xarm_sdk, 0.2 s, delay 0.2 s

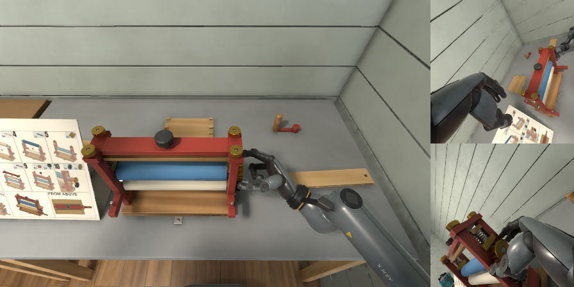R 407 -70 162, 1 100 0, 99 -1 17, 61, tips 17 8 124, 27 85 125, 6 86 125, -13 41 65. L 375 350 448, 1 0 -100, -82 57 -1, 37, tips 17 -20 124, 26 -74 125, 6 -74 125, -13 -40 67. Base. Head 0 50. Camera 127 0 611, 64 0 -77, 0 -100 0
right.set_servo_cartesian([407.3, -69.7, 161.9, 89.1, -80.3, -179.6])
right.set_gripper_position(540)
right.move_thumb(16.7, 8.0, 123.5)
right.move_index(27.0, 84.9, 124.9)
right.move_middle(5.6, 86.1, 124.9)
right.move_ring(-13.2, 40.9, 64.7)
left.set_servo_cartesian([375.2, 350.4, 447.9, -179.3, 0.2, -125.0])
left.set_gripper_position(330)
left.move_thumb(16.9, -20.1, 123.9)
left.move_index(26.0, -73.8, 125.1)
left.move_middle(5.6, -73.9, 124.5)
left.move_ring(-13.1, -40.0, 66.7)
base.move(0.0, 0.0, 0.0)
head.move(-0.1, 50.5)

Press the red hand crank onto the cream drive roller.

right.set_servo_cartesian([407.4, -82.3, 162.2, 89.1, -80.3, -179.7])
right.set_gripper_position(541)
right.move_thumb(16.7, 7.2, 123.5)
right.move_index(27.1, 85.7, 124.9)
right.move_middle(5.6, 85.5, 124.9)
right.move_ring(-13.4, 40.8, 66.4)
left.set_servo_cartesian([375.2, 350.4, 448.0, -179.3, 0.2, -125.0])
left.set_gripper_position(332)
left.move_thumb(17.5, -19.8, 123.5)
left.move_index(25.8, -73.8, 125.2)
left.move_middle(5.6, -73.7, 124.5)
left.move_ring(-13.2, -40.0, 66.8)
